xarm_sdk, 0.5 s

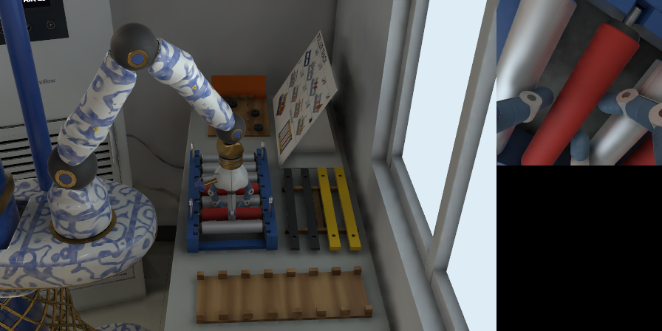R 421 91 46, 0 0 -100, -4 100 1, 44, tips 0 -35 146, 23 14 145, -24 15 144. Base. Camera 442 -1184 1071, 1 82 -57, 100 -1 0
arm.set_servo_cartesian([420.7, 90.9, 46.4, 179.7, 0.0, -177.5])
arm.set_gripper_position(262)
arm.move_thumb(0.0, -34.7, 146.4)
arm.move_index(23.0, 14.4, 144.6)
arm.move_middle(-23.8, 14.7, 144.4)
base.move(0.0, 0.0, 0.0)

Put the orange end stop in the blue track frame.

arm.set_servo_cartesian([457.4, 136.8, 120.1, 180.0, 0.5, -185.3])
arm.set_gripper_position(297)
arm.move_thumb(0.0, -33.2, 146.4)
arm.move_index(27.4, 16.6, 145.9)
arm.move_middle(-28.0, 16.6, 146.0)
base.move(-0.1, 0.0, 0.0)
